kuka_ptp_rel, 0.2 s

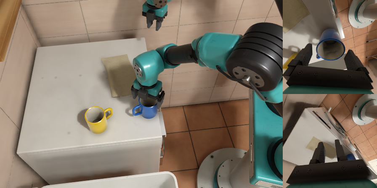R joints -8 31 95 -24 59 -56, 642 -268 187, 1 0 -100, -97 23 -1, 31. L joints -23 39 106 -26 46 120, 594 69 101, 0 0 -100, -97 23 0, 94. Camera 463 618 898, 16 -57 -80, -97 -24 -3

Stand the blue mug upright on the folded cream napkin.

L: PTP_REL {A1 0.23, A2 0.66, A3 0.88, A4 -0.75, A5 -1.44, A6 0.80}
